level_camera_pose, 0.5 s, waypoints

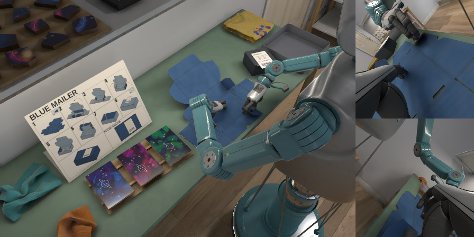R 313 1045 888, -28 92 -29, -64 -40 -66, 29, tips 15 16 107, 16 78 108, 6 43 74. L 159 1080 883, -8 99 11, -70 2 -72, 96, tips 15 37 105, 21 -130 107, 4 -130 108. Base. Camera 1856, 1 77 63, 100 -1 0
R578761472472592471436460434029t500500500i500500500m500500500 L540770471492599511430502428096t500500500i500500500m500500500 B500500500

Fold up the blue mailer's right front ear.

R578762472472592471436460434029t501500500i500499500m500500499 L540773470493599510431502428096t503490507i501501500m500510506
